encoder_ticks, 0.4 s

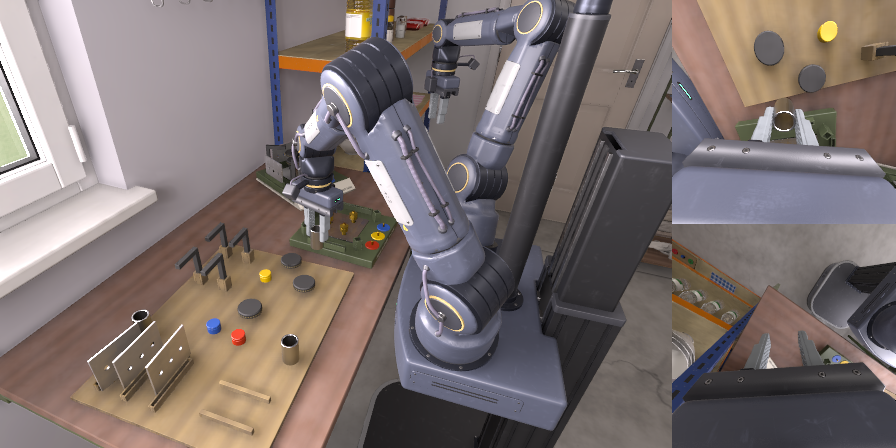R joints 46 -17 -5 101 -14 80 -85, 191 -484 1113, 0 0 -100, -58 82 0, 40. L joints -27 35 12 104 -27 58 -55, 385 -4 964, 0 0 -100, 94 -34 0, 30. Torso joints 514. Base. Camera 112 713 1482, 26 -80 -54, -95 -31 2
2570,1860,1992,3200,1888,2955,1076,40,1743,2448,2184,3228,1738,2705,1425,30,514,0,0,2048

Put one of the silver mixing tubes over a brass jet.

2570,1860,1992,3199,1888,2956,1076,40,1643,2570,2194,3041,1753,2788,1509,0,514,0,0,2048
